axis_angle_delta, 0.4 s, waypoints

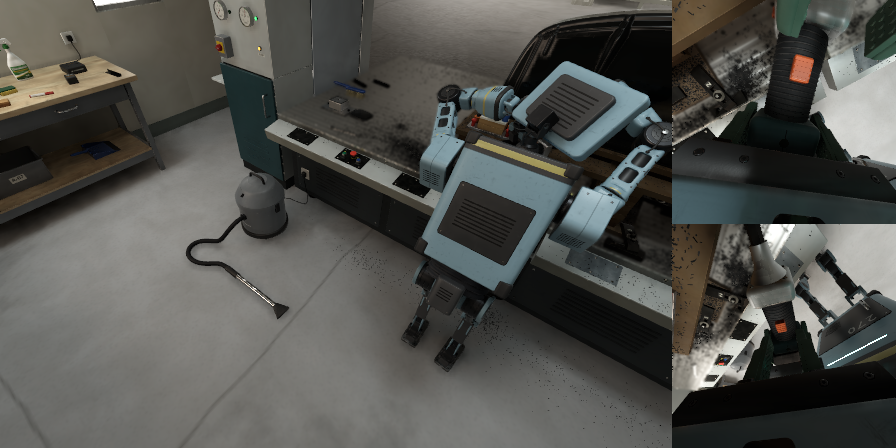R 427 -4 407, -27 23 -94, -64 -77 0, 32. L 375 45 319, 23 -19 -96, -64 -77 0, 70. Base. Camera -1038 -113 1046, 56 45 -70, 64 -77 1

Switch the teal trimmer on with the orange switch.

right position: -0.6 0.9 -4.2; rotation: 0.18 -0.80 0.57 0.1
left position: -0.1 0.0 0.4; rotation: -0.58 -0.81 0.00 0.6; gripper: 6.0
base: 0.0 0.0 0.0
